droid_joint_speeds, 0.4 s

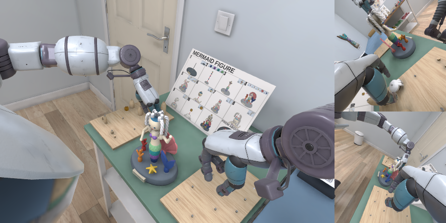R joints 146 56 -91 131 111 -58 -5, 521 -59 223, 0 -1 -100, 19 98 -1, 7, tips 21 38 153, 23 78 155, 8 54 93. L joints 126 74 -93 102 123 -63 -78, 685 364 62, 21 -4 -98, 6 100 -3, 35, tips 21 -20 153, 21 -97 155, 9 -54 93. Torso joints 294. Camera 238 -167 609, 57 56 -60, 74 -67 8

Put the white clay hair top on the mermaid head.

[0.00, 0.01, 0.00, 0.00, 0.00, -0.01, 0.00, 0.94, 0.000, 0.000, 0.000, 0.000, 0.000, 0.000, 0.000, 0.000, 0.000, -0.01, -0.02, 0.00, -0.01, 0.00, 0.00, 0.00, 0.70, 0.000, 0.000, 0.000, 0.000, 0.000, 0.000, 0.000, 0.000, 0.000, -0.001]
